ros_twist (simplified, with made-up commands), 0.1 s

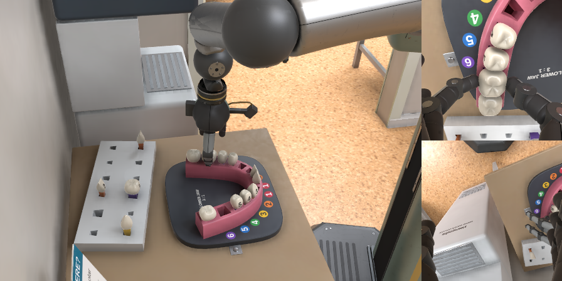R 337 -1 271, 0 0 -100, 0 100 0, 126, tips 0 -75 145, 23 74 147, 0 74 147, -23 74 147. L 459 181 74, 1 1 -100, -4 100 1, 29, tips 0 24 144, 23 -79 144, 0 -22 146, -23 -79 145. Camera 364 1017 790, 9 -77 -63, -99 -12 2

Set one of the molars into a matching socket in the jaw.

right_twist: {linear: {x: 0.000, y: 0.000, z: 0.000}, angular: {x: 0.00, y: 0.00, z: 0.00}}
right_gripper: {position: 0.126}
right_thumb: {thumb_x: 0.000, thumb_y: 0.000, thumb_z: 0.000}
right_index: {index_x: 0.000, index_y: 0.000, index_z: 0.000}
right_middle: {middle_x: 0.000, middle_y: 0.000, middle_z: 0.000}
right_ring: {ring_x: 0.000, ring_y: 0.000, ring_z: 0.000}
left_twist: {linear: {x: 0.002, y: -0.003, z: 0.037}, angular: {x: 0.00, y: 0.00, z: 0.00}}
left_gripper: {position: 0.031}
left_thumb: {thumb_x: 0.000, thumb_y: 0.021, thumb_z: 0.000}
left_index: {index_x: 0.000, index_y: 0.000, index_z: 0.000}
left_middle: {middle_x: 0.000, middle_y: -0.035, middle_z: -0.001}
left_ring: {ring_x: 0.000, ring_y: -0.011, ring_z: -0.005}
